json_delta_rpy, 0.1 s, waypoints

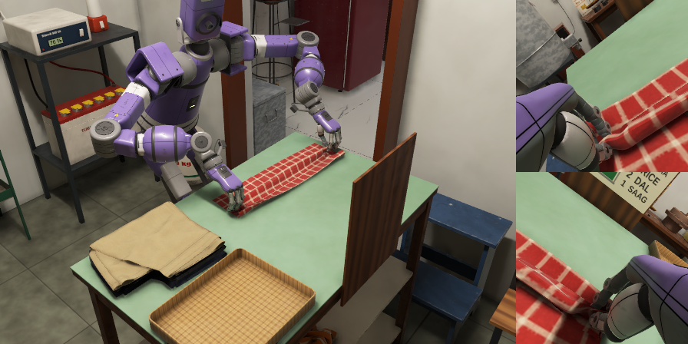R 517 -277 823, 9 -1 -100, 99 -6 9, 0, tips 20 44 122, 25 57 126, 4 53 125, -12 50 122. L 543 213 823, 9 0 -100, -99 5 -9, 0, tips 16 -43 122, 25 -54 125, 3 -56 124, -13 -51 122. Base. Camera 1422 -1183 1766, -56 63 -54, 76 65 -2

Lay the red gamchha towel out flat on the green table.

{"right": {"position": {"x": -2.4, "y": -0.4, "z": -1.0}, "rotation": {"roll": 0.1, "pitch": 0.7, "yaw": 0.0}, "grip": 0.16, "thumb": {"thumb_x": -4.3, "thumb_y": -19.0, "thumb_z": 2.0}, "index": {"index_x": -2.5, "index_y": 11.1, "index_z": 0.0}, "middle": {"middle_x": -0.1, "middle_y": 16.3, "middle_z": 1.0}, "ring": {"ring_x": 0.0, "ring_y": 18.5, "ring_z": 0.0}}, "left": {"position": {"x": -2.7, "y": 0.4, "z": 0.0}, "rotation": {"roll": 0.1, "pitch": 0.7, "yaw": 0.0}, "grip": 0.17, "thumb": {"thumb_x": -1.1, "thumb_y": 18.1, "thumb_z": 2.0}, "index": {"index_x": -2.4, "index_y": -14.2, "index_z": 1.0}, "middle": {"middle_x": 1.1, "middle_y": -14.1, "middle_z": 1.0}, "ring": {"ring_x": 0.0, "ring_y": -15.6, "ring_z": 0.2}}}
